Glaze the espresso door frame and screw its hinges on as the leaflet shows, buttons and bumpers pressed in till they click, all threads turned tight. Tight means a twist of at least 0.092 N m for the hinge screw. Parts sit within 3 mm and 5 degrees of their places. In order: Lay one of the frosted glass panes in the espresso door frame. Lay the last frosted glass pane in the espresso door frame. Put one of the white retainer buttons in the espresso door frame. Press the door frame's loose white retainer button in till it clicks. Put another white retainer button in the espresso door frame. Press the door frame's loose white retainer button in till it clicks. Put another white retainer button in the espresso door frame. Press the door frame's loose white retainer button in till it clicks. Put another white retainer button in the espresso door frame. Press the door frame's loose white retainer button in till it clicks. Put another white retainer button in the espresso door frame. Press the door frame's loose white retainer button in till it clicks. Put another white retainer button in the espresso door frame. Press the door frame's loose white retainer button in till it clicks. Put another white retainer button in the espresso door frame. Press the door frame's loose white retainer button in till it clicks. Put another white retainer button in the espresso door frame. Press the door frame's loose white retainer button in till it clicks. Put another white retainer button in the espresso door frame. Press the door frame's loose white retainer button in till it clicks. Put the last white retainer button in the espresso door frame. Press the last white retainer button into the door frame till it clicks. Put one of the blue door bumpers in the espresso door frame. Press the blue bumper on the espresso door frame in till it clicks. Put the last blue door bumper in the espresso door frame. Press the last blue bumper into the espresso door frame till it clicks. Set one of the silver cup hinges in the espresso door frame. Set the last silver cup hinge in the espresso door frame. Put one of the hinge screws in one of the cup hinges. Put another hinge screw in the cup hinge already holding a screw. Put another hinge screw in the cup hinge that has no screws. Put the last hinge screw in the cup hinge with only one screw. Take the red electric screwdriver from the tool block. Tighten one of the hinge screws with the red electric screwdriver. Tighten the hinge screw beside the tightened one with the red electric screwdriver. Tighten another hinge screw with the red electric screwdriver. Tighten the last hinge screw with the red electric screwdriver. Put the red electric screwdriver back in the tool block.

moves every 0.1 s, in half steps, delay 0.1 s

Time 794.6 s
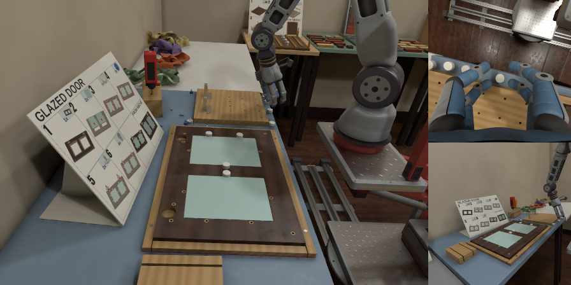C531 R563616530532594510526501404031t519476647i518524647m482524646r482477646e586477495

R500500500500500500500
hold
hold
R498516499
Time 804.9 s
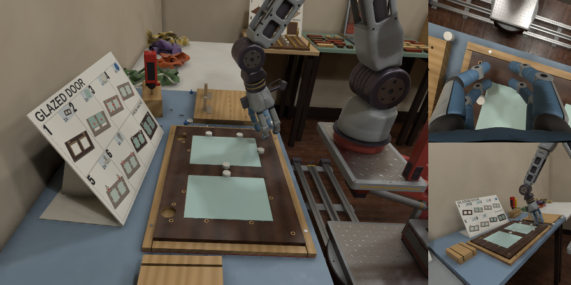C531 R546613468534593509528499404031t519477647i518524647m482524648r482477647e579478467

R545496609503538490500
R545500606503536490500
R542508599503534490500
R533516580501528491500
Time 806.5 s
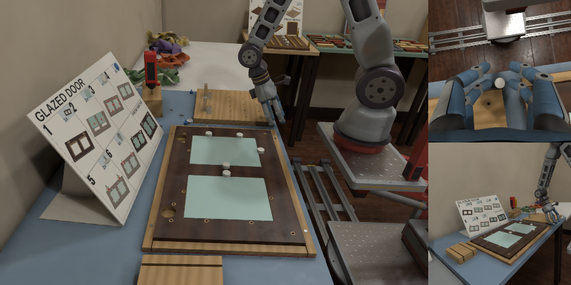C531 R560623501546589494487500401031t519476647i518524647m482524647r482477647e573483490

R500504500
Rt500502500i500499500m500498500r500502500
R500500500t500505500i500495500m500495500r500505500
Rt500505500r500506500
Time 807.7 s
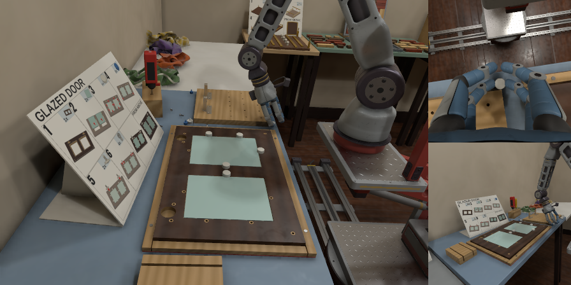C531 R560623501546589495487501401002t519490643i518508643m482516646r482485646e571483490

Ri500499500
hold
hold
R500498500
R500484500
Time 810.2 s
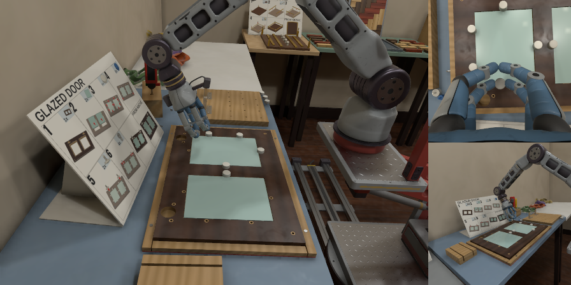C531 R492609453546589500499501400000t519491643i518506642m482517646r482485646e543505462

R476522483
R493514495
R498506499
hold
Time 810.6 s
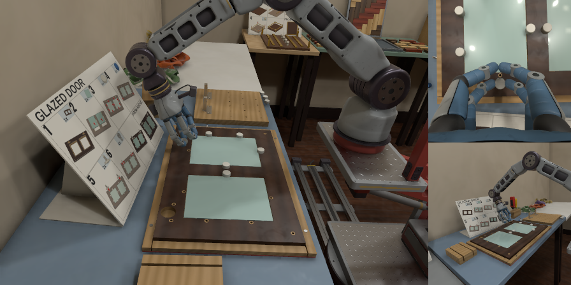C531 R485613448546589501500501400000t519491643i518506642m482517646r482485646e538512459

hold
hold
R512506501
R523510499
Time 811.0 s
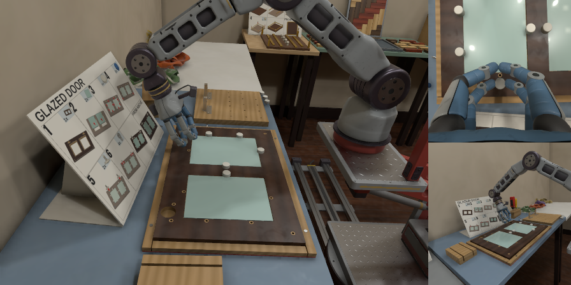C531 R485613448546589501500501400000t519491643i518506642m482517646r482485646e538512459

R522516501
R513518499
R504516501
R501510498
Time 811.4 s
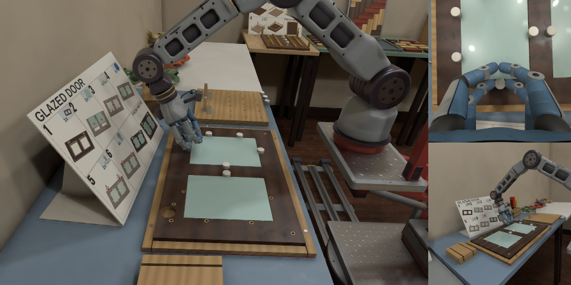C531 R489617448546589501500501400000t519491643i518506642m482517646r482485646e539511459

R500506500
R500506500
R500506500
R500506500
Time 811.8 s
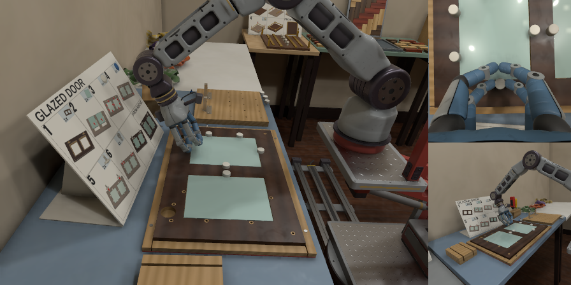C531 R489618448546589501500501400000t519491643i518506642m482517646r482485646e539511459

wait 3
Rt500499500i500501500m500489496r500511496
Rt500495502i500507502m500496498r500504498
Rt500489503i500513504m500503500r500496500
Rt500488503i500515504m500505501r500493501
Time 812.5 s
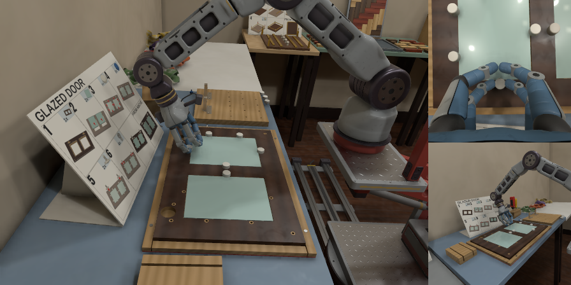C531 R489619448546589501500501400002t519490644i518507643m482517646r482485646e538512459

Rt500492502m500505501r500493501
hold
Rr500499500
hold
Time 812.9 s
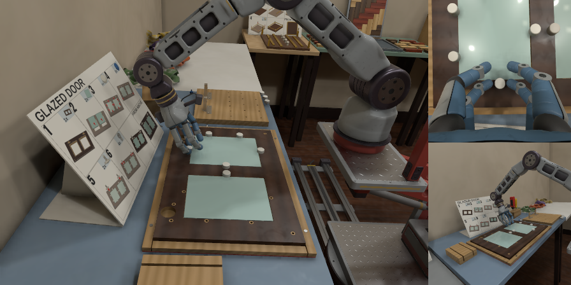C531 R489619448546589501500501400028t519478647i518522646m482521647r482477647e538512459

hold
hold
Rm500501500
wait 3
R500492500
R499484502
R499480504
R500484510
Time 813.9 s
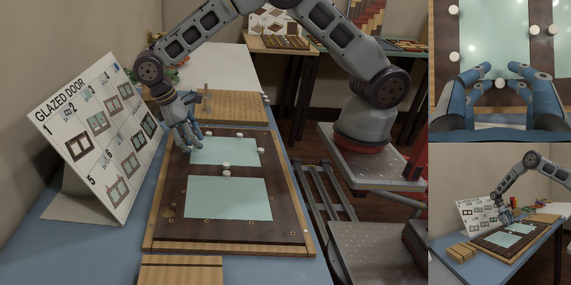C531 R489617448546589501500501400028t519478647i518522646m482522647r482478647e539511459

R500492520
R499500529
R497506525
R498510513
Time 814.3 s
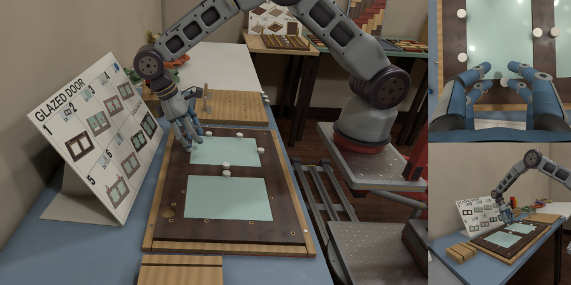C531 R489615452546589500499501400028t519478647i518522646m482522647r482478647e540510461

R500516503
R502518501
R502518501m500500501
hold
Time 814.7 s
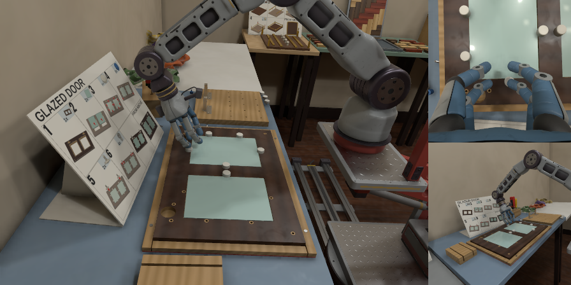C531 R489617453546589500500500400028t519478647i518522646m482522645r482478647e539511462

R500514503501500498500
Rm500501503
hold
R502510501
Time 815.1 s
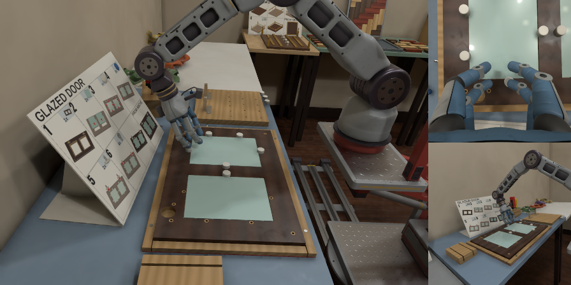C531 R489617453546589499500499400028t519478647i518522646m482522645r482478647e539511462

R504496505503502500500m500501503
R511482513t500498500i500501500m500503503r500499500
R534476542502506504500
R555480571501510508500t500499500m500501499
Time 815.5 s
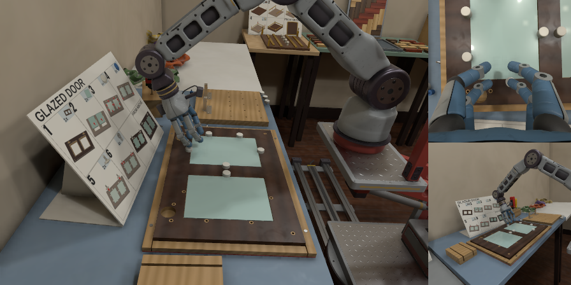C531 R490615454546589499500500400029t519478647i518522646m482523648r482478647e540509463

R570488592502510511500i500501500m500499498r500499500
R571494593502510511500
R571492593502510511500m500500499
R571494593502512511500
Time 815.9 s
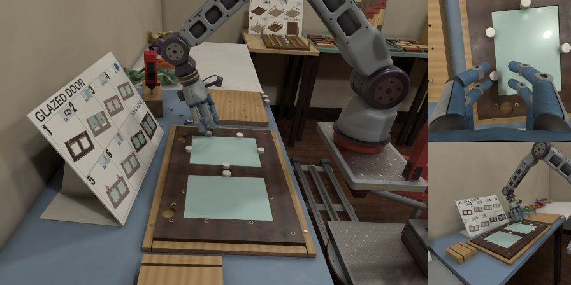C531 R502613470539592497493500400031t519477647i518523647m482523647r482477647e551496472

R573496591502510511500
R573498591502510511500
R573498591502510511500
R571500593502510511500
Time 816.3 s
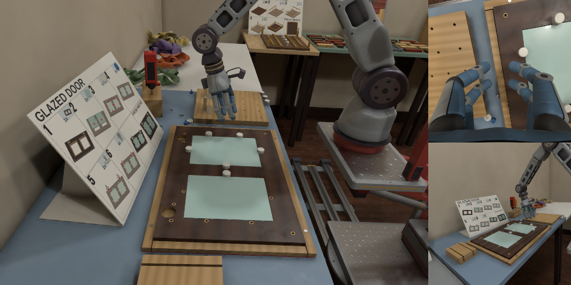C531 R517612489531595495485500401031t519477647i518524647m482524646r482477647e564487481

R571500593502510511500
R571500593503510510500
R573500591505510511500
R571502590505512511500
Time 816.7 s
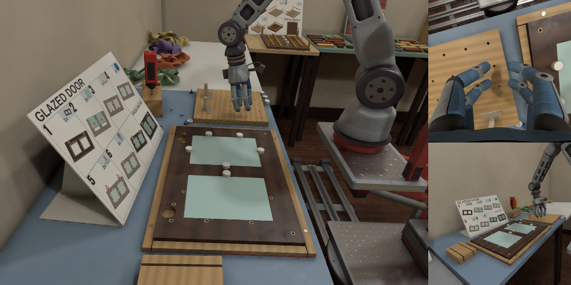C531 R532612508523597494477499403031t519477647i518524647m482524646r482477647e576481490

R571504590505512511500
R570504592505510511500
R571506590505510511500
R571506590505510511500
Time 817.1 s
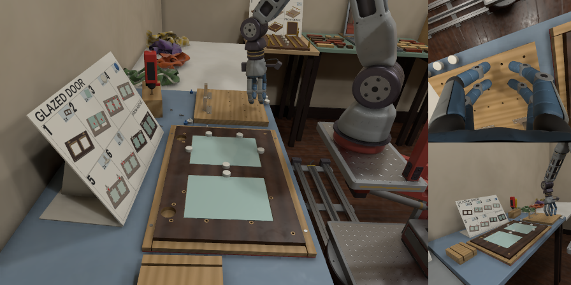C531 R547613527514599495470500405031t519477647i518524647m482524646r482477647e587478497

R566512586503510510500
R560514577504510508500
R540520553504506505500
R520522527503504502500
